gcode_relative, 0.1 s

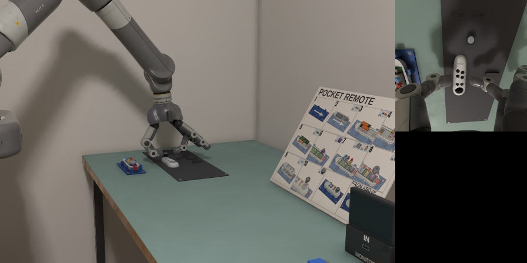R 629 190 29, 9 -1 -100, 100 -4 9, 35, tips 0 -30 158, 30 122 159, 0 28 161, -30 125 157. Camera 79 -1279 404, 40 90 -19, 91 -41 -1

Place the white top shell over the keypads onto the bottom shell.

G91 G1 X0.2 Y0.1 Z-0.6 A0.0 B0.0 C0.0 S34.8
